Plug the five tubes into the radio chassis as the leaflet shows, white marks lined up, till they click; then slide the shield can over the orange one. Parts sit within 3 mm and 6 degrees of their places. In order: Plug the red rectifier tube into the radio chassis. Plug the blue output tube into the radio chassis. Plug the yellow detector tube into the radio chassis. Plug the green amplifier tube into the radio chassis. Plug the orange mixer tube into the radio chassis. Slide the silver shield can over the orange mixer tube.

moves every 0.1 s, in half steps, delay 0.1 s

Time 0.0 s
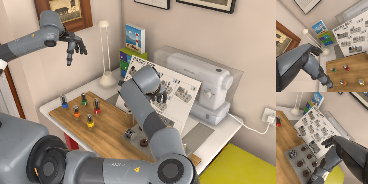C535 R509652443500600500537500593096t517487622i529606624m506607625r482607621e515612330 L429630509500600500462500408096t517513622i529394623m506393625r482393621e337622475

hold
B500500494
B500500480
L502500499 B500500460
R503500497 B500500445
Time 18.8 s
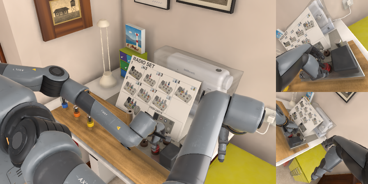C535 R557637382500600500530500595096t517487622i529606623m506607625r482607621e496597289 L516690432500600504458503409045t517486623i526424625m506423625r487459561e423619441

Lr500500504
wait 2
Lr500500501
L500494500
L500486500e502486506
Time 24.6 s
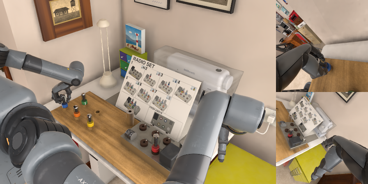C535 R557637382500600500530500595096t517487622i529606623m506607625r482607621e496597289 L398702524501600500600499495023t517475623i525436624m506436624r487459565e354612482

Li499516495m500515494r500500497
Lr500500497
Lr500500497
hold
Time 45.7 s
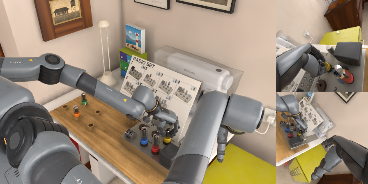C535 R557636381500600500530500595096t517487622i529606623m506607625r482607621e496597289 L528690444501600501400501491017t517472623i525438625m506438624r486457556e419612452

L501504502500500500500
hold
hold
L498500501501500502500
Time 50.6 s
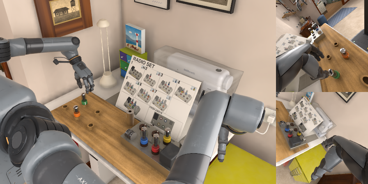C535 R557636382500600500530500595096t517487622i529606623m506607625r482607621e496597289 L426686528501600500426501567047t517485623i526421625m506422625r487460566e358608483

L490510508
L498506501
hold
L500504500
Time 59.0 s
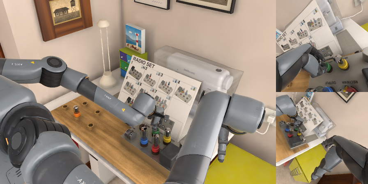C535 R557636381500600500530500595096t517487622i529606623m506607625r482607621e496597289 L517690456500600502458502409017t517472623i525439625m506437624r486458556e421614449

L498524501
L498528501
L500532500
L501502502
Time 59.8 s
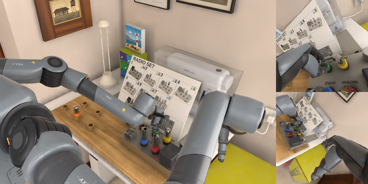C535 R557637382500600500530500595096t517487622i529606623m506607625r482607621e496597289 L517690456500600501458501409017t517472623i525439625m506438624r486458556e421614449

hold
L500500500
L498496501
hold
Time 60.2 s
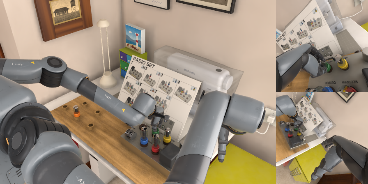C535 R557636382500600500530500595096t517487622i529606623m506607625r482607621e496597289 L517690456500600501458501409017t517472623i525439625m506438624r486458556e421614449

L500496500
hold
hold
Lt503476492i499512496m500511496
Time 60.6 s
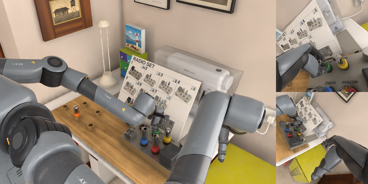C535 R557637382500600500530500595096t517487622i529606623m506607625r482607621e496597289 L517690456500600501458501409017t517472623i525439625m506437624r486458556e420614449

Lt501492498i500504499m500504499
Lt500501500i500499500m500499500
Lt500501500i500499500
Lt500501500i500498500m500498500
Lt500501500i500498500m500498500
Lt500504500i501493500m500494500r500501502
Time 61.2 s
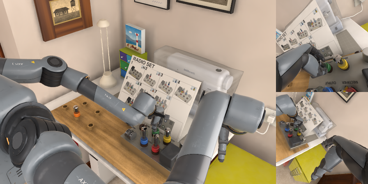C535 R557637382500600500530500595096t517487622i529606623m506607625r482607621e496597289 L517689456500600501458501409022t517475623i525437625m506435625r486458556e420614449

Lt500510500i501488500m500489500r500501505
Lt500510500i501487500m500488500r500500506
Lr500501506
Lt500502500r500501505
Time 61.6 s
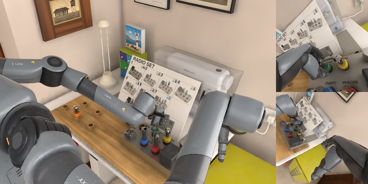C535 R557637382500600500530500595096t517487622i529606623m506607625r482607621e496597289 L517689456500600501458501409043t517484624i526424625m506423625r487458562e420614449

Lr500501504
hold
hold
hold
L500492500
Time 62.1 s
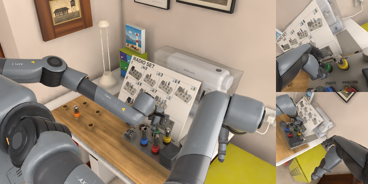C535 R557637382500600500530500595096t517487622i529606623m506607625r482607621e496597289 L517689456500600501458501409046t517485624i526422625m506421625r487460566e420614449

L500480500
L498464501
L496452502500496500500
L487442505500490500500e494466522
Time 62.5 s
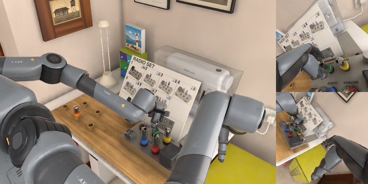C535 R557637382500600500530500595096t517487622i529606623m506607625r482607621e496597289 L517684457500600502458501409046t517485624i526422625m506421625r487460566e420612451

L470438512500484500500
L442446527500476500500
L415460540498472501500
L397478550498470501500e435484568
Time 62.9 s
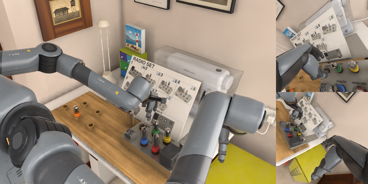C535 R557637381500600500530500595096t517487622i529606623m506607625r482607621e496597289 L508672461501600502471502404046t517485624i526422625m506421625r487460566e416605459

L392492552499468503500e434486560
L392504552499468503500
L392512552499468503500
L392518552499468503500
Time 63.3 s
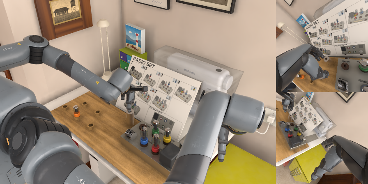C535 R557637382500600500530500595096t517487622i529606623m506607625r482607621e496598289 L486670472501600501494501400046t517485624i526422625m506421625r487460566e401603473

L392522552501468502500e425504534
L392526552500468500500e419502530
L389526551498468501500e417508524
L391528550499468503500e421508518
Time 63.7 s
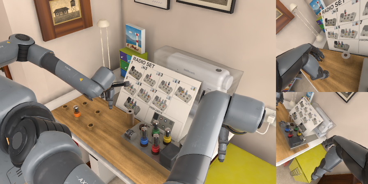C535 R557637382500600500530500595096t517487622i529606623m506607625r482607621e496597289 L462675483501600501518501402046t517485624i526422625m506421625r487460566e383604481

L394530551501468502500e423504513
L395532550501470502500e423504508
L395532550498470501500e424502504
L395534549498468501500e426500501
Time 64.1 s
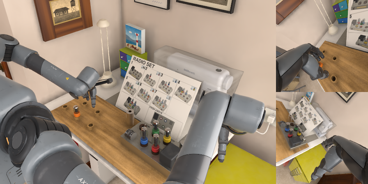C535 R557637382500600500530500595096t517487622i529606623m506607625r482607621e496597289 L440681494500600501540500408046t517485624i526422625m506421625r487460566e366605484

L398534547500470500500e436500497
L420530538500476500500
L443524528501482502500
L469518515501490502500
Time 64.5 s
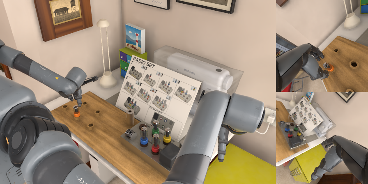C535 R557636382500600500530500595096t517487622i529606623m506607625r482607621e496597289 L420688503501600500558500418046t517485624i526422625m506421625r487460566e351605483

L492510506500496500500
L498506501500498500500
L500504500
hold
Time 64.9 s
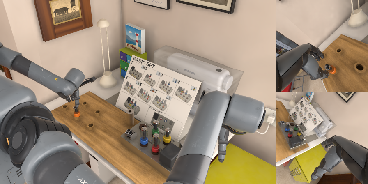C535 R557637382500600500530500595096t517487622i529606623m506607625r482607621e496597289 L417690504500600500561500420046t517485624i526422625m506421625r487460566e349606483

hold
hold
L504512498t500495500i499506500m500505500
L506526500
L507540501t500495500i499506500m500505500
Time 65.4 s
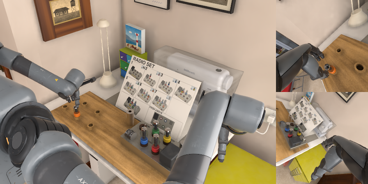C535 R557637382500600500530500595096t517487622i529606623m506607625r482607621e496597289 L418691504500600500560500420045t517484624i526423625m506422625r487460566e350607483

L504544500t500496500i499507500m500505500
L500536500t500496500i499507500m500505500
L498524501t500496500i499507499m500505500
Lt500496500i499507499m500505500e507498501
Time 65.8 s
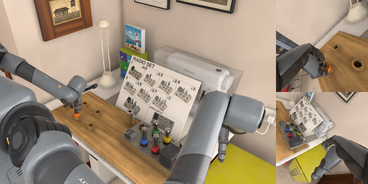C535 R557637382500600500530500595096t517487622i529606623m506607625r482607621e496597289 L419700505500600500560500420031t517478624i525432625m506429625r487460566e352612482

Lt500496500i499506500m500505500
Lt500495500m500505500
L500500500t501500500i500499500m500505500
Lt500501500m500505500
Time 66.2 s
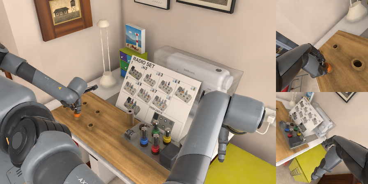C535 R557637382500600500530500595096t517487622i529606623m506607625r482607621e496597289 L419701504500600500560500420022t516475624i525438625m506435625r487460566e353612482

Lm500503500
Lt501485497i499509498m500504498r500500499
Lt502474493i499514496m500508496r500500497
Lt501482496i499510498m500505497
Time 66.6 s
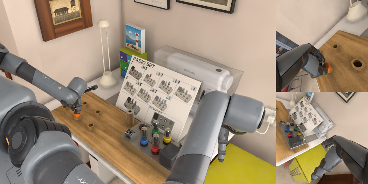C535 R557637382500600500530500595096t517487622i529606623m506607625r482607621e496597289 L419701505500600500560500420021t517476624i525438625m506439625r487460566e353612482

Lt502480494i499511496m500508496r500500497
Lt503478493i499512496m500509496r500500497
Lt503476492i499513495m500510495
Lt503475492i499514495r500500497
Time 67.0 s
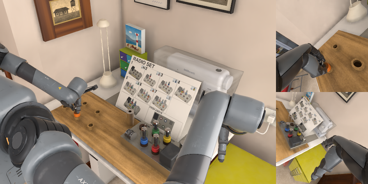C535 R557637382500600500530500595096t517487622i529606623m506607625r482607621e496597289 L419701505500600500560500420018t516473624i525439625m506438624r487460562e353612482

Lm500511495
Lt504474491r500499497
L500494500i499515495
L500486500t504473491m500512495r500499498
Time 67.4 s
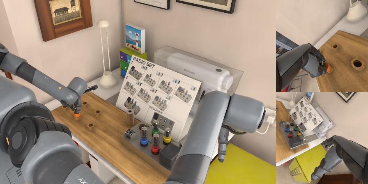C535 R557637382500600500530500595096t517487622i529606623m506607625r482607621e496597289 L419701505500600500560500420018t516473624i525439625m506438624r487459559e353612482

L500474500500502500500t504473490r500499498
L501466497500504500500t504472490i499516494
L508466494500512500500m500513494r500499499
L522466491500524500500t505471490i499517494
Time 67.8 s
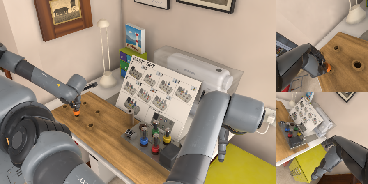C535 R557637382500600500530500595096t517487622i529606623m506607625r482607621e496597289 L419696504500600500559500419018t516473623i525438625m506438625r487458556e352610482

L545468483500538500500t505471489i499517493
L565470473500548500500t505470488m500514493
L581472466500558500500t505469488i499518493e533484506
L590474462501564502500e537482506
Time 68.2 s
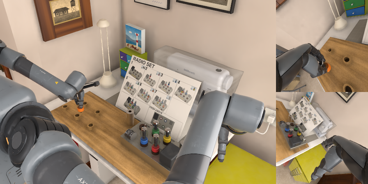C535 R557636382500600500530500595096t517487622i529606623m506607625r482607621e496597289 L428689501500600500536500407017t516473623i525438625m506438624r486457556e353607483

L595476458500568500500e536486504
L595480458499568498500e536488502
L594482460499566498500e539490501
L596486460500566500500e543492499
